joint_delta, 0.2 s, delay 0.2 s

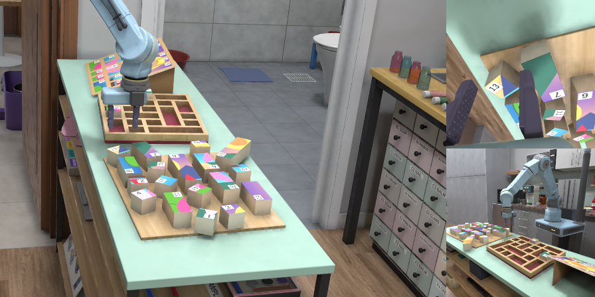R joints -25 42 -28 104 16 48 44, 566 53 96, 0 0 -100, 97 26 0, 48. Torso joints 484. Base. Camera 678 -1659 763, 6 92 -39, 99 -3 10

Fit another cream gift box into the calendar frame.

R636521519451475524379500 B500500500
